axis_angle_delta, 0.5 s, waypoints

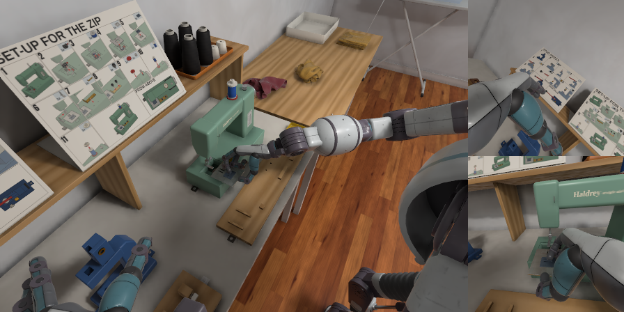R 620 125 82, 1 63 -78, 98 14 13, 21, tips 25 29 134, 26 85 135, 9 56 79. L 420 598 455, 87 -37 -32, -42 -90 -9, 119, tips 21 13 152, 30 -130 154, 6 -130 154. Base. Camera 160 566 850, 50 -48 -72, -68 -73 1

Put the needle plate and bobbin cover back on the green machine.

right position: 2.6 1.0 -0.3; rotation: -0.16 0.74 -0.65 3.1; gripper: 0.6; thumb: 0.0 0.6 -0.2; index: 0.1 -0.8 -0.3; middle: 0.0 0.0 0.0
left position: 0.0 0.0 0.0
base: 0.0 0.0 0.0
